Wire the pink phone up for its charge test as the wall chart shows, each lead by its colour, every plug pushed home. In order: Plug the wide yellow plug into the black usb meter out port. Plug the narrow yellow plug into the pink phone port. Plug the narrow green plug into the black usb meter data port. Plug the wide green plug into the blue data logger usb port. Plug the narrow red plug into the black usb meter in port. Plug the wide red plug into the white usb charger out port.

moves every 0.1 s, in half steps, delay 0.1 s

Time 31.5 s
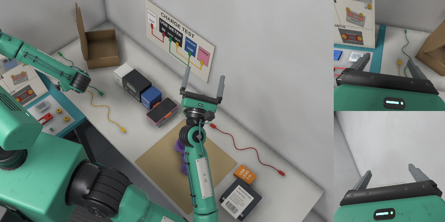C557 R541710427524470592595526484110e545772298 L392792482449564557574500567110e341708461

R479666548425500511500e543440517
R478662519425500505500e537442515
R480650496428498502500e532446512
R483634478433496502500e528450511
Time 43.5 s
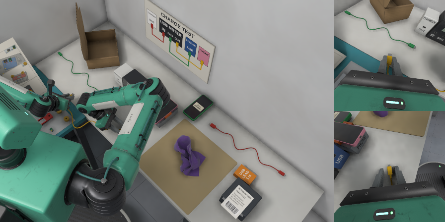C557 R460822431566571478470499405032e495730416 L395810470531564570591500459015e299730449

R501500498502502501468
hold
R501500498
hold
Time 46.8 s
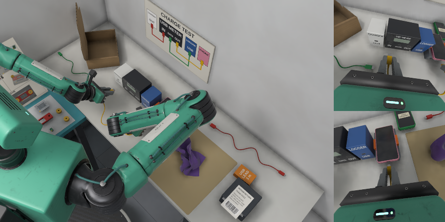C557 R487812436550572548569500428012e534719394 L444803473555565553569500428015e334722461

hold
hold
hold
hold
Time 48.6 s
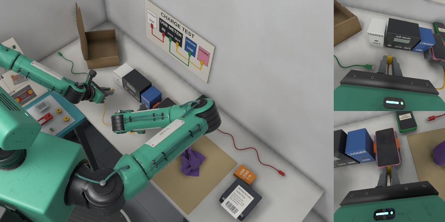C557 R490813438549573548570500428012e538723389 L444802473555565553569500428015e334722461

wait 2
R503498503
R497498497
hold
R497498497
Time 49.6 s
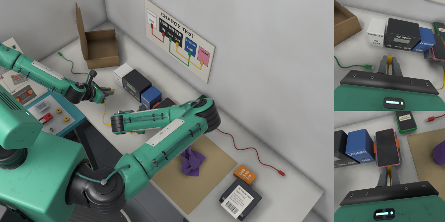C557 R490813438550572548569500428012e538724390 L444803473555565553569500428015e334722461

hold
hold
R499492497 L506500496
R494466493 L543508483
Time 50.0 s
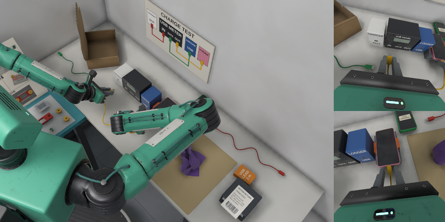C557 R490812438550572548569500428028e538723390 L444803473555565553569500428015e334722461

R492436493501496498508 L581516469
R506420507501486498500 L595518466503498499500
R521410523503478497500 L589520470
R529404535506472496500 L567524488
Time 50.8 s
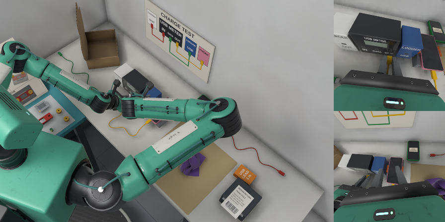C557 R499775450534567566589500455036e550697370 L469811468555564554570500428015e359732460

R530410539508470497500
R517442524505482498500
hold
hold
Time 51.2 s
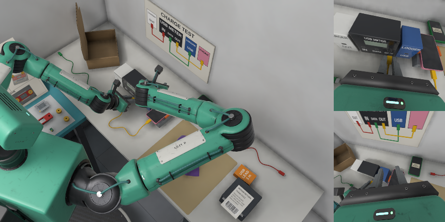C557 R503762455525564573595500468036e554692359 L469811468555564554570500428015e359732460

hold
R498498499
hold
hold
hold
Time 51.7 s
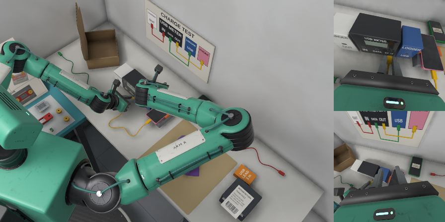C557 R503763455525564572595500467036e554692360 L469811468555564554570500428015e359732460

hold
L502500505
L505502508
L504500506
hold
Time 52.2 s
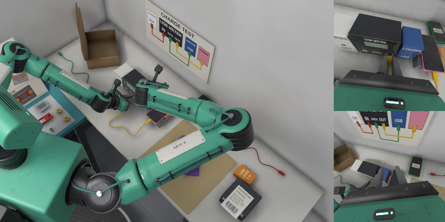C557 R503763455525564572595500467036e554692360 L470812470555564554570500428015e360733460

hold
hold
L496500499
L498500499
L501500503
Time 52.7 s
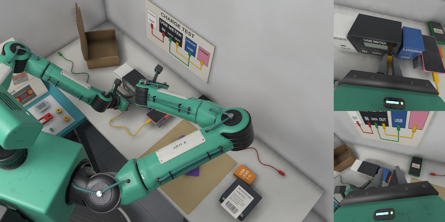C557 R503763455525564572595500467036e554692360 L470812470555564554570500428015e360733460

L505498504
L506498507
L506498507
L507498509
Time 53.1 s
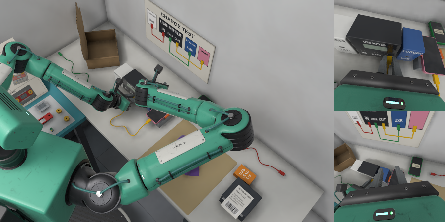C557 R503762455525564573595500467036e554692360 L471812471555564553570500428015e361732460

L508498512
L510498513
L512498513
L512498513
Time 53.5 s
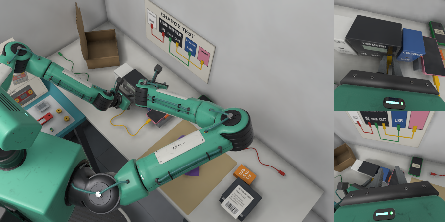C557 R503762455525564573595500467036e554692360 L472812472555565553570500428015e362732460

hold
hold
L499498502
L495498496
L495498496501500498500
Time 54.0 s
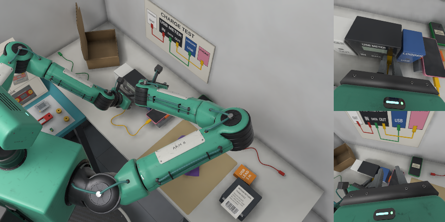C557 R503763455525564572595500467036e554692360 L472812472555564554570500429015e362733460

L495498496
hold
hold
L495498496500500500513
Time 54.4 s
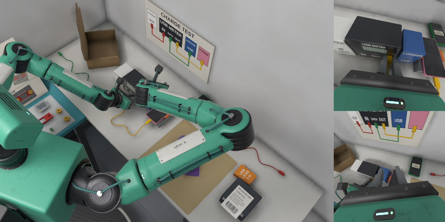C557 R503763455525564572595500467036e554692360 L472812472555564554570500429015e361733460

hold
hold
hold
R498498499500502500500 L496494499
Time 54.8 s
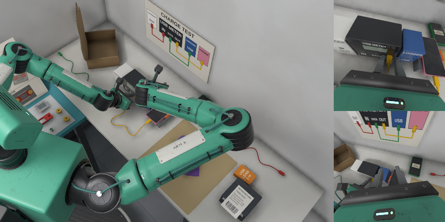C557 R503763455525564573595500467036e554692360 L472812471555564554570500429028e361733460

R501494498497514501500 L489470496500498500500
R502490494495528502500 L475448492500496500508
R502488494494536504500e473478541 L454452508499486502500
R502488494492538503500 L436468527497474501500
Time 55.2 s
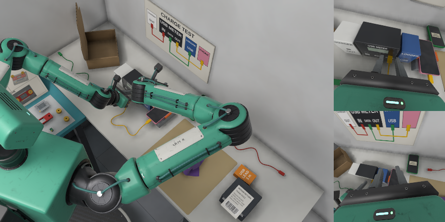C557 R504761454536567565587501451036e550689365 L466804472552564556574500432036e357727461

R502488494492538503500 L427480538497466501500e464484505
R502488494494538504500 L420484546497462501500e464486503
R505490493494536504500 L418488545497462503500
R503490493494534504500 L419488543497464503500
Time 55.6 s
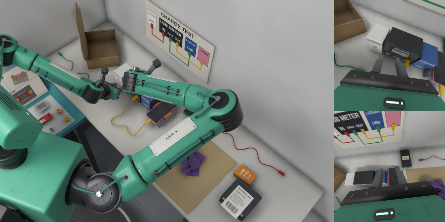C557 R505759453550572549570500429036e545686373 L449800481534566566589500454036e348724462

R500492494497520501500 L419490543497464503500
R499494497500508500500 L422488540497464501500
L452492524499476502500
L484496507
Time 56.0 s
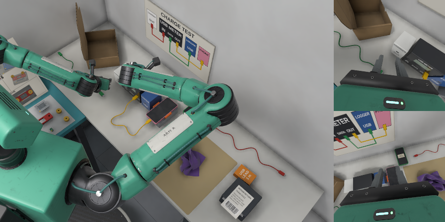C557 R505758453554573543563500422036e543685375 L435799489518568571597500476036e341723462

hold
hold
hold
hold
R497498497
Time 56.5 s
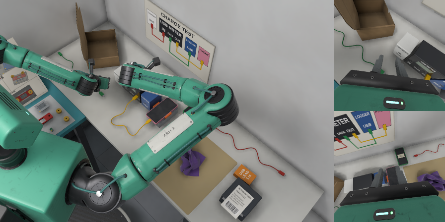C557 R505758453553573543563500422036e543685375 L435799489517568571597500477036e341723462

hold
hold
hold
B501498504
B503493517
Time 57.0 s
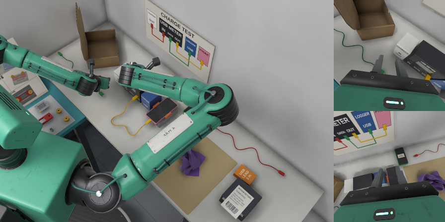C557 R505758453553573543563500422036e543685376 L435799489517568571597500477036e341723461

R498498499 B506487534
B508481549
B510477559
B512475562
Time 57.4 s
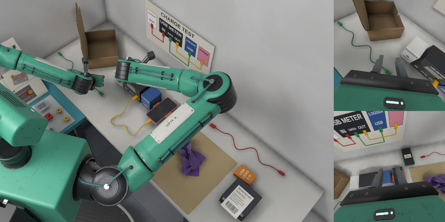C557 R496758465548573549572500430036e543685396 L422799493508568573599500488036e331723453

B512476561
B509480553
B506485539
L496496494501500498500 B504492522
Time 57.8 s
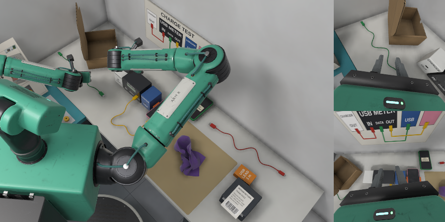C557 R483759480540573556582500442036e541685415 L406799496497568573600501503036e323723444

L498496495
hold
L498498499
hold
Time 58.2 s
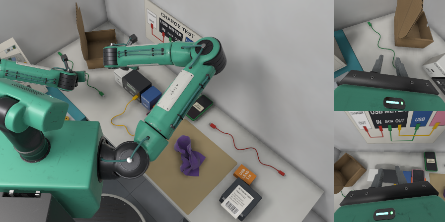C557 R479758483538573558584500445036e539685421 L401798496495568573600500507036e320723441

hold
R490512487501516498500 L475506531500490500500
R480524475503530499500 L449512564498480499500
R472530472503536499500 L437518579498476499500
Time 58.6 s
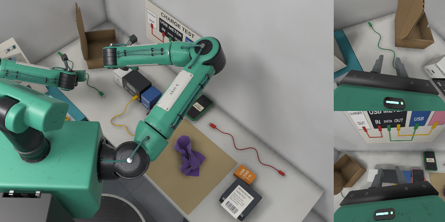C557 R479759482541572556581500441036e537686423 L400799499493568573599500510036e320724441

R474528473503538497500 L440516577498476499500
R477528472503538497500 L443514574498476499500
R476530469501536498500 L443512574498474499500
R476530469501536498500e442524533 L445514571498476499500
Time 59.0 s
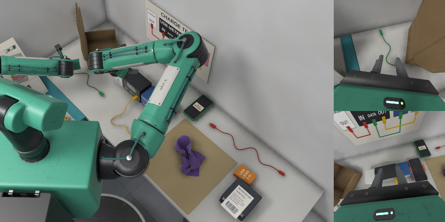C557 R473767476557570542559500419036e522692434 L385803518478570568595500531036e322727441

R476530469501536498500e437510529 L444514573498476499500
R476528469501536498500e432502525 L443514574498476499500
R476528469501536498500e434500521 L444514573500476500500
R477530470501538496500e434504519 L444514573500476500500
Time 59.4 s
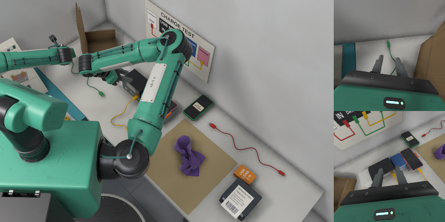C557 R467774469568569525535500406036e508692439 L372807535467571561588500548036e329732443

R476528469501538496500e443516519 L450510568500478500500
R474528468501536498500e447518516 L470506540500486500500
R474530468501536498500e450514513
R474528468501536498500e457522511
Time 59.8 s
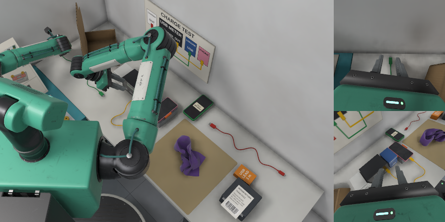C557 R462780464573567508510500401036e498694442 L363810547459572556581500559036e336735444

R474526468501534498500e468532511
R486516482500520500500
R498504495500506500500
hold
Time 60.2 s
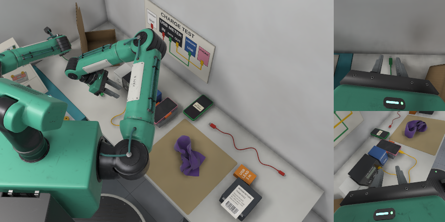C557 R457785458574566491488500401036e492699444 L363810546459572556581500559036e336735444

R501498496
hold
hold
hold
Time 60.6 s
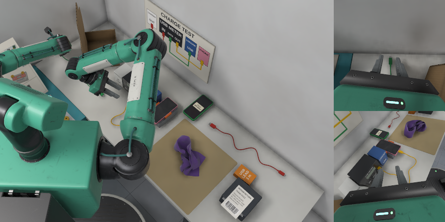C557 R457785458574566491488500401036e492699444 L363810546459572556581500559036e336735444

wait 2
L504522506500500500496
L507544516
R502500501 L508546512500498500500
L505532504
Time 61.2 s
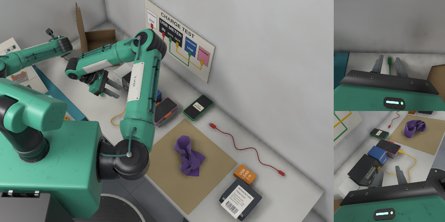C557 R457785458574566491488500401036e492699444 L364815548459572556581500559036e341739444

L503524499
L499518497
L500510496
hold
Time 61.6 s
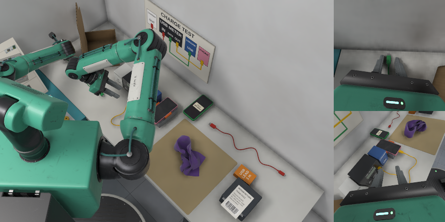C557 R457785458574566491488500401036e492699444 L365821549458572556580500560032e346744444

hold
L499500497
L499500497498498499500
hold
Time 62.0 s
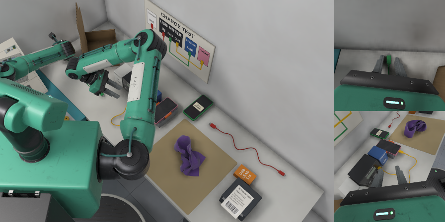C557 R457785458574566491488500401036e492699444 L365821549458572555580500560032e346744444

hold
hold
L499498497500500500468
hold
hold
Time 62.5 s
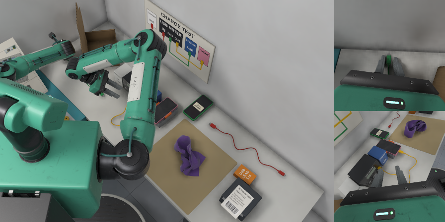C557 R457785459574566491488500401036e492699444 L365821550458572555580500560012e346744444

L499498497
L498486493
L496462488500502500500
L498448484500512500500e451460504
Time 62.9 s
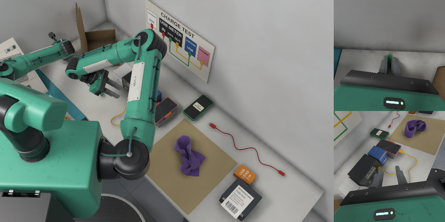C557 R457785459574566491488500401036e492699444 L364818549459572556580500560012e343742444

L502456484500524500500e444460500
R484510509500506506500 L508466484500532500500
R454534529502516516500 L510472485500536500500
R436554544504524523500 L512474485500538500500
